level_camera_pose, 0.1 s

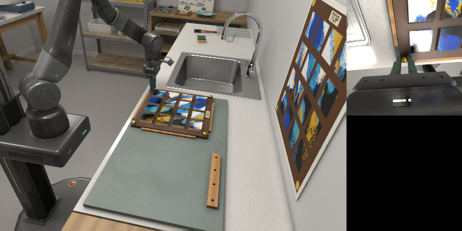R -74 597 1081, 0 100 0, -20 0 -98, 16. Base. Camera 642, 3 58 82, 100 -5 0
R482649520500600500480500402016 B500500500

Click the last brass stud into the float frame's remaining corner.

R481649520500600499480499402027
